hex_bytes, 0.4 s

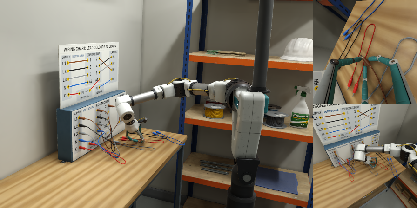R -71 655 1735, 25 75 62, -26 67 -70, 27, tips 0 -20 200, 18 10 200, -17 10 200. Base. Camera 1525, 1 24 97, 100 -5 0

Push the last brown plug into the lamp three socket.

804808814800800800D838008008007F480D8007FF814803800800800
